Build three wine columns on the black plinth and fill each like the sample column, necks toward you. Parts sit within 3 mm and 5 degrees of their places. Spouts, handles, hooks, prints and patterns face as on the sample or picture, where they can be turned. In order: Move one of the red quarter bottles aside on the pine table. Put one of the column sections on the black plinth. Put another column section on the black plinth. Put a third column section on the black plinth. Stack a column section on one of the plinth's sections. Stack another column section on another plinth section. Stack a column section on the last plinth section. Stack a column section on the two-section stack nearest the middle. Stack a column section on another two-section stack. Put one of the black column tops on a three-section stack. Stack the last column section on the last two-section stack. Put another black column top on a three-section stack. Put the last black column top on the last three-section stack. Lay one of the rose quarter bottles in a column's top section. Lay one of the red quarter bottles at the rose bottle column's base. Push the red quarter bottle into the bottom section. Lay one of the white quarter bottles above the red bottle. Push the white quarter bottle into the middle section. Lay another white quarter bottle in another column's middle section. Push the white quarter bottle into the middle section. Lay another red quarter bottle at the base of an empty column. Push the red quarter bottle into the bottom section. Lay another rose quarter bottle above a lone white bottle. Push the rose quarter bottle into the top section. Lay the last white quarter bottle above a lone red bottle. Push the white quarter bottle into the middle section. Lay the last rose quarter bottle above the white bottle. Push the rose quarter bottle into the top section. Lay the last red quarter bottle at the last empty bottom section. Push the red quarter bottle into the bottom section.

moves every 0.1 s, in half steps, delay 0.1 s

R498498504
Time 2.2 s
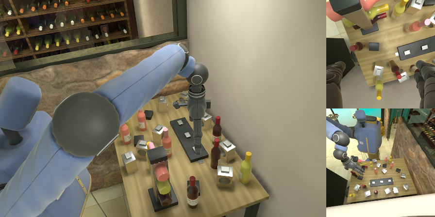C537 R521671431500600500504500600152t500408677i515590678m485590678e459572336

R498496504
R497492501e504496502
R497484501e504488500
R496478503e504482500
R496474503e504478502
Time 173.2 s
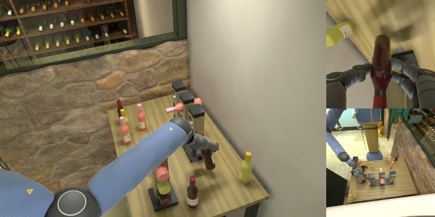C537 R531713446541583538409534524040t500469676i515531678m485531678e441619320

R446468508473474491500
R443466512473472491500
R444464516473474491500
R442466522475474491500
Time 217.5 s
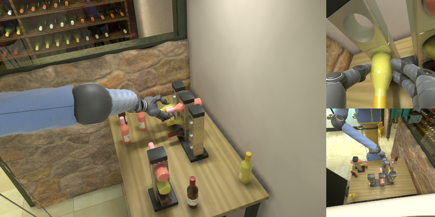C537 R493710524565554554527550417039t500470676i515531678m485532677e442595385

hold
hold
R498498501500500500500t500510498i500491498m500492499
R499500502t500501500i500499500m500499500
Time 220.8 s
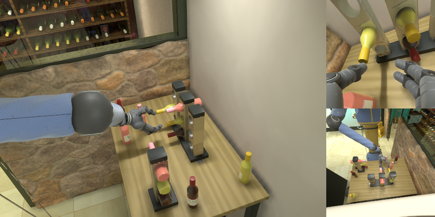C537 R474716508565554554527550417060t500458677i515541678m485541678e445595375

R513496506t500499500
R507498504
R505498503
R503498503
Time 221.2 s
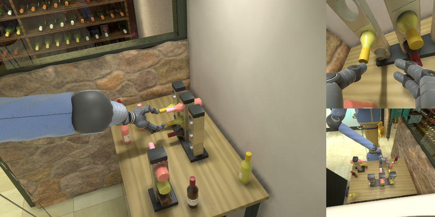C537 R477716509565554554527550417061t500458677i515541678m485541678e445595376

R501498502
hold
hold
R496498501t500499500m500501500
R484498498502500501500t500493500i500506500m500506500
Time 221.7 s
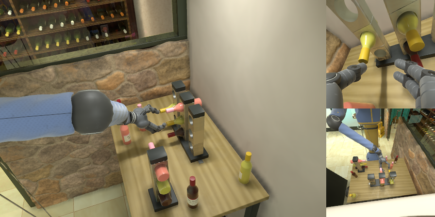C537 R478716509565554554527550417061t500458677i515541678m485541678e445595376

R472496495503502503500t500494500
R476494496508506508500
R484490498512510516500
R485484502515514521500
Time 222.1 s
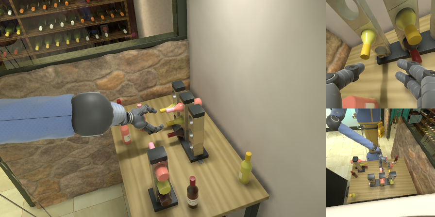C537 R474716508564555554522555419072t500452677i515546678m485546678e445597371

R482480505518516524500
R481474509520518526500
R480468513518518526500
R478468513518518526500
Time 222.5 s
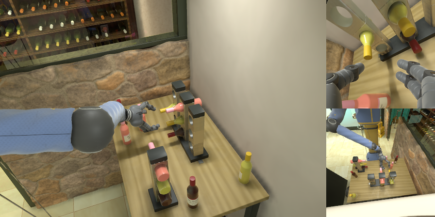C537 R471711509560559554500567426072t500452677i515547678m485547678e445604364

R475466514518518524500
R475464514518520524500
R475462516518520526500
R471464515518520526500
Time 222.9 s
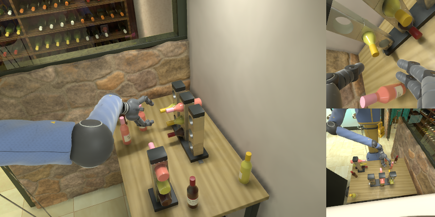C537 R466704512556563554476575438072t500452677i515547678m485547678e444611359

R469464516517520523500
R465466515517520523500
R464468517517522523500
R462472519517522523500
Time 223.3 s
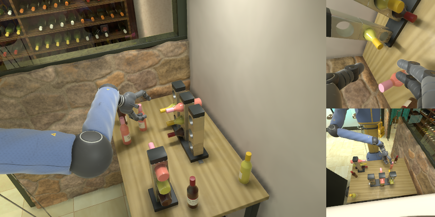C537 R459697515552566554453575453072t500452677i515547678m485547678e442620359

R457474521518520526500
R456476523518520526500
R456480523517522523500
R454484525517522523500
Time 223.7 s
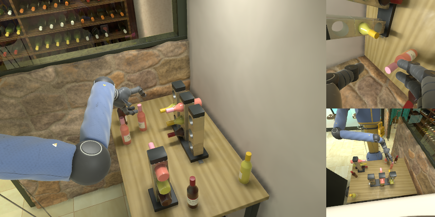C537 R450692519548568555433569472072t500452677i515547678m485547678e438630362

R453486529516520525500
R452488531516520525500
R452492533516522525500
R452494533517522523500
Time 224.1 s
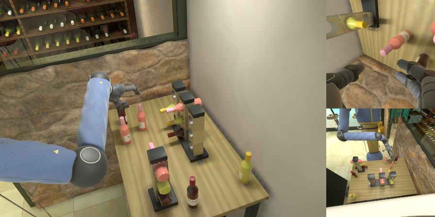C537 R441689525543570557418556493072t500452677i515547678m485547678e432640367

R452496533515520523500
R454498533514520525500
R456502534516522527500
R458506532516522525500
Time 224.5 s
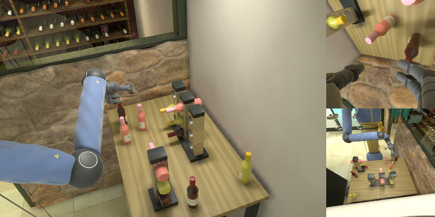C537 R431689532539571558409539512072t500452677i515547678m485547678e424651374

R461508529514522525500
R464512527514522525500
R467516524512522524500
R474522520512522524500
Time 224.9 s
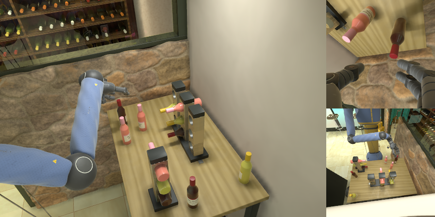C537 R423692538534572560407518531072t500452677i515547678m485547678e415661379

R479524517513522522500
R487526509510518517500
R493520504508512510500
R496512501503506505500
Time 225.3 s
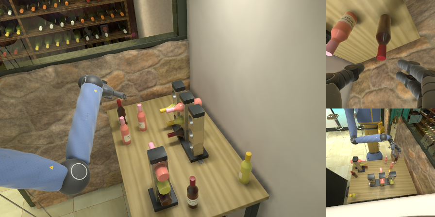C537 R420697541532573561411501546072t500452677i515547678m485547678e409668379

hold
hold
hold
R498518499t500505500i500495500m500495500
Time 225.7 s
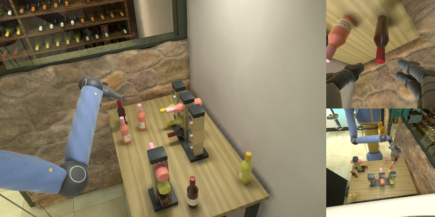C537 R419699541532573561412500547072t500452677i515547678m485547678e409668379

R500542500
R502562499t500505500i500495500m500495500
R501570498t500505500i500495500m500495500
R498570499t500505500i500495500m500495500
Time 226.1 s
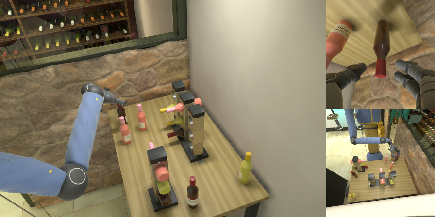C537 R420711541532573560412500547061t500458677i515541678m485541678e409670376

R496566501t500505500i500494500m500495500
R496552501t500505500i500494500m500495500
R498540499t500505500i500494500m500495500
R498524499t500505500i500494500m500495500
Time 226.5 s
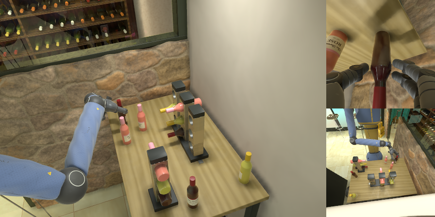C537 R420723541532573560412500547048t500464677i515534678m485535678e408671374

R498514499t500505500i500494500m500495500
Rt500505500i500499500m500495500
Rt500503499i500497499m500498500
Rt500511497i500490497m500493498
Rt500518494i500484495m500487496
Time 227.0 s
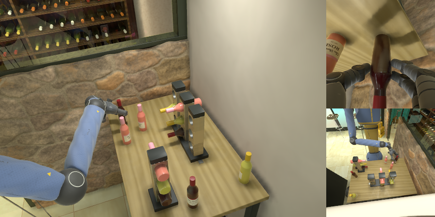C537 R420725541532573561412500547042t500467677i515532678m485532678e408671373

Rt500520493i500483495m500485495
Rt500520493i500483495m500485496
R498498499
R498480499499496496500
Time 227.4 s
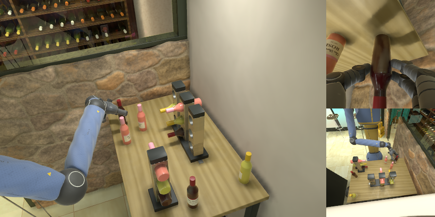C537 R420725541532573561412500547040t500468676i515531678m485531677e408671373

R498458499496492493500i500483496
R499432498491484487500
R496418491489478480500
R502412484487476478500
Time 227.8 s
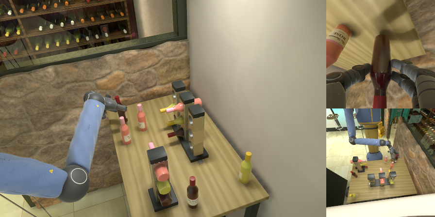C537 R420714539533573560408511537040t500468676i515531678m485531677e413665374

R504418476485474477500e540446507
R508420471483474477500
R509426465482474476500
R513432460480476476500
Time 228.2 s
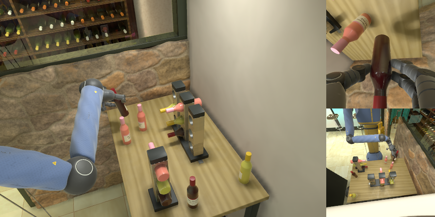C537 R422698533534574558406530516040t500469676i515531678m485531677e421655374

R516436455480476476500
R517444451479478478500
R520450448477478477500
R522458448478478475500
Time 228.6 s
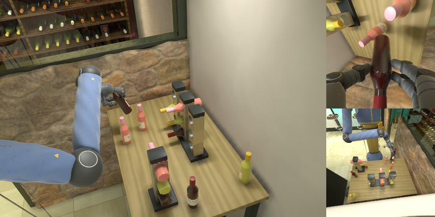C537 R427687522537576553412547494040t500469676i515531678m485531677e429643372

R529466448476480475500e536438491
R531476446476484475500e543412493
R535484447474484474500e552384491
R537494448474484474500e547378494
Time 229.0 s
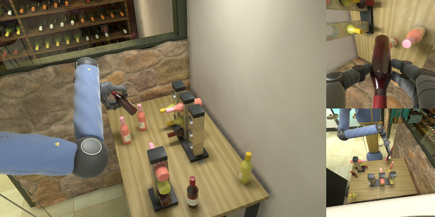C537 R434683510545576546425560473040t500469676i515531678m485531677e438625369

R541502449474484474500e539386494
R541512449473484476500e525420490
R543518449475484477500e513456483
R542528451475484477500e508480479
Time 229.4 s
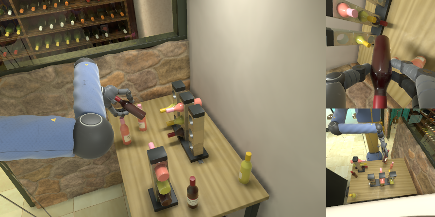C537 R444686498554575538441566453040t500469676i515531678m485531677e444608366

R542532451475482477500e504486478
R540538453475482479500e505492474
R542542453475480479500e504494470
R541546455475480479500e504506464
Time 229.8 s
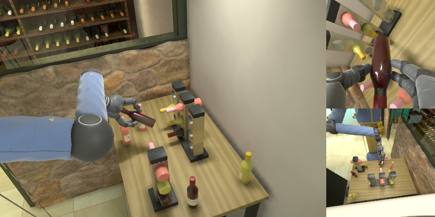C537 R454695487561572532461563434040t500469676i515531678m485531677e446605361

R541548455475478479500e504500462
R539550455474478481500e506486469
R539548457476478483500e506472479
R536548460476478483500e508466488
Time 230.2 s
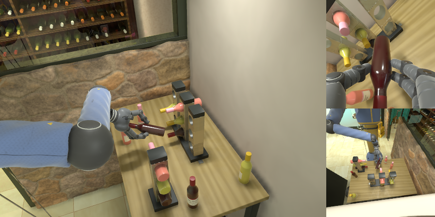C537 R464707478566569529482553417040t500469676i515531678m485531677e447603355

R538548460476476483500e505460497
R537548462473476484500
R537546464473478484500
R537542469473478484500
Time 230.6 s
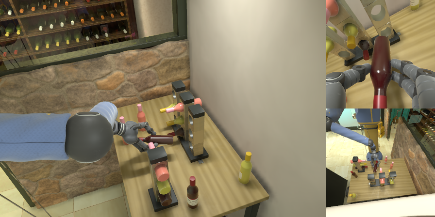C537 R473719469570566528503536407040t500469676i515531678m485531677e448595356

R538540473473478484500e502484515
R541534478473478484500e499510498
R538534481473480484500e498526493
R537524487475482485500e496524499
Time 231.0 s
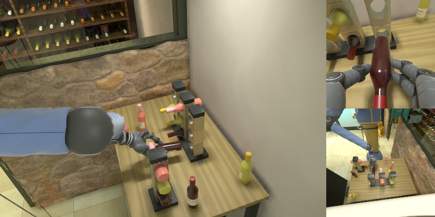C537 R483728464573563526521515404040t500469676i515531678m485531677e448596357

R534514497477484485500e498520501
R528504503484490490500e496522501
R523498508491494494500e497514503
R513494506e498502506
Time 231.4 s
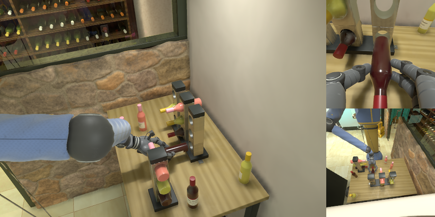C537 R491731464575561524530501405040t500469676i515531678m485531677e447600357

hold
hold
hold
R498494499
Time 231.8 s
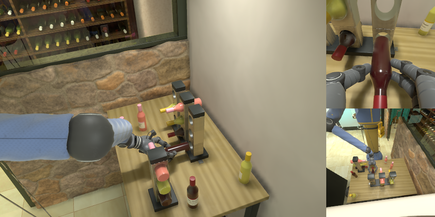C537 R491731464575561525530501405040t500469676i515531678m485531677e447600357

R502494501
R504494501499502498500
R505494503
R505494503500502500500
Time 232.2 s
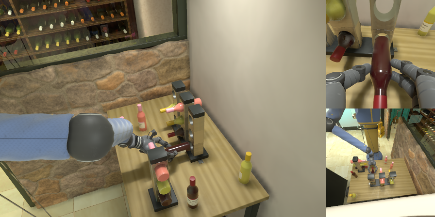C537 R492731464576561524530500405040t500469676i515531678m485531677e447600358

R507494504
R505494503
R503494503
R503494503
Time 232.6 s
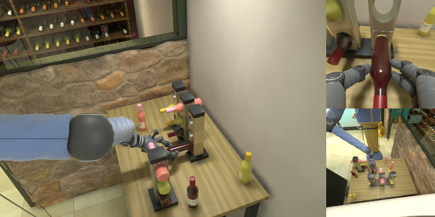C537 R494731465575562523529500404040t500469676i515531678m485531677e447600358

R505494503
R505494503t500519494i500482494
hold
hold
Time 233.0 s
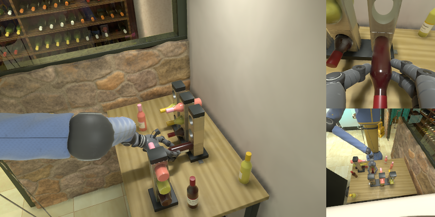C537 R496731465575562523529501404040t500469676i515530678m485531677e447600359

hold
R507494504
R518494509
R530494512
R536494514
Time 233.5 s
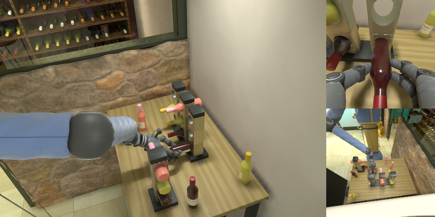C537 R499731466575562523529501404040t500469676i515530678m485531677e447600360

R540494513
R538494512e497516505
R528494510e496526493
R517494507e496526493
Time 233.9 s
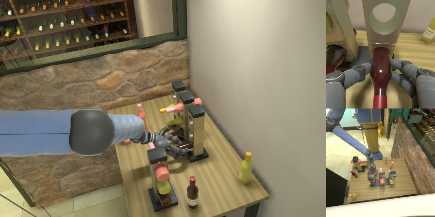C537 R508731469575562523529500404040t500469676i515530678m485531677e446602361

R508494502e498512499
Re499506504
hold
hold
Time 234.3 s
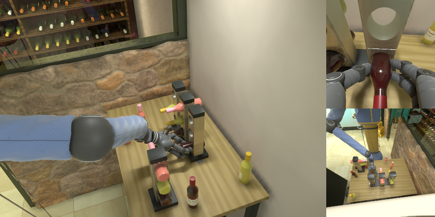C537 R510731470575562523529500404039t500469676i515530678m485531677e446603360

R496498501t500515496i500486496m500489498
R498500501t500505499i500495499m500496499
Rt500499500i500501500m500501500
Rt500498500i500502500m500502500
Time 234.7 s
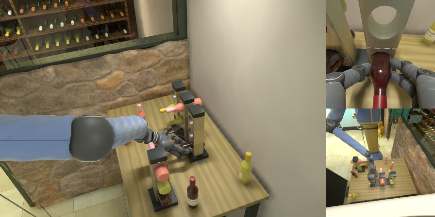C537 R510731470575561523529500404041t500467677i515531679m485531678e446603361

Rt500498500i500504500m500503500
Rt500497500i500504500m500504500
R496498501t500492500i500508500m500508500
R482498497t500493500m500506500
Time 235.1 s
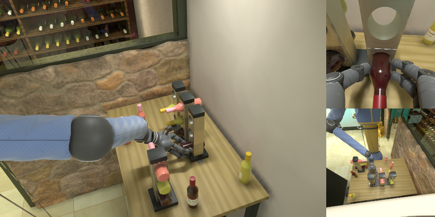C537 R510731470576561523529500404049t500464677i515535679m485535678e446603361

R461498490
R438498483
R421498479
R417498478
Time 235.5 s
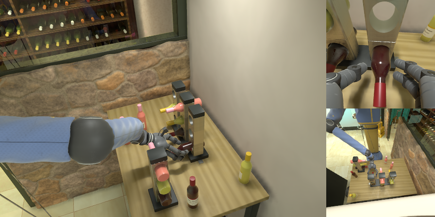C537 R501731467576561524529501404060t500458676i515540679m485540678e446603356

R427498480
R439500490
R447504496
R453508506
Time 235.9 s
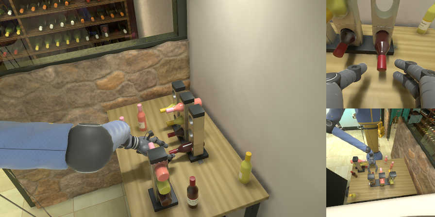C537 R486732463576561524529501404060t500458676i515541679m485540678e446606353

R458510518
R469512529e490530520
R482512537e491528527
R489512526
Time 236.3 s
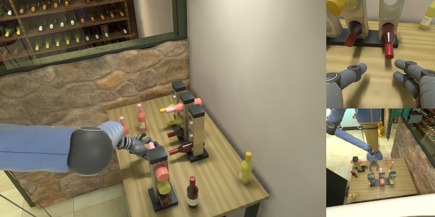C537 R478734467576561523529501404060t500458676i515541679m485540678e444612357

R494504513
hold
hold
R499496502
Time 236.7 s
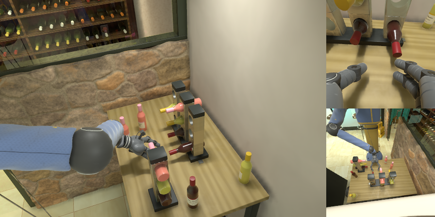C537 R478736470576561523529500404060t500458676i515541679m485540678e444613359

R509498505
R516500509
R520496510
R520490510
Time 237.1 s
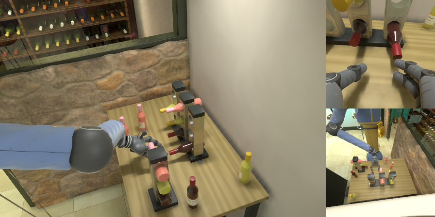C537 R480736471576561523529500404060t500458676i515541679m485540678e444612360

R523488508
R521490508i500500499
R517494507
R513496506
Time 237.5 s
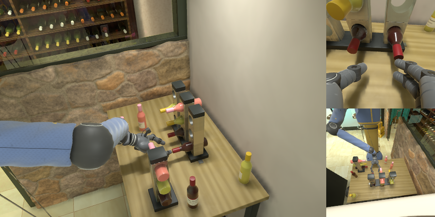C537 R486734473576561523529501404060t500458676i515540678m485540678e444610361

R507498504
R503498503
R501496502
R501496502
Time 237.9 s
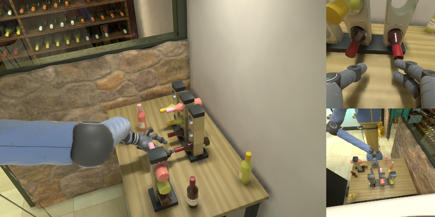C537 R488735473576561523529501404060t500458676i515540678m485540678e444610362

Ri500501501
hold
hold
R485498496499500502500t500494500i500507500m500507500
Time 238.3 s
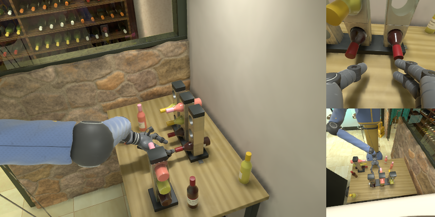C537 R488734473576561523529501404060t500458676i515541678m485540678e444610362

R473496493501500504500i500508500
R475494500508502510500i500505500
R483490508512506518500i500501500
R485486519514510525500
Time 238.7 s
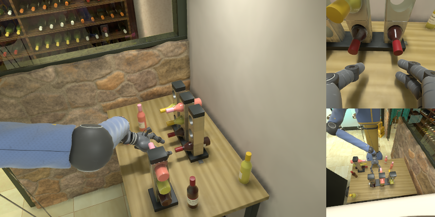C537 R483734473571566525527507404072t500452676i515547678m485546678e445611357

R483482526517512529500
R480480534516514531500
R477478537514516531500
R477474539514516531500
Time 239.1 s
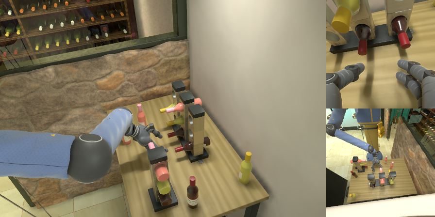C537 R479730480557578527513524404072t500452676i515547678m485547678e444616354

R478474542514516531500
R478474542513516530500
R476470541511518530500
R476470541510518532500
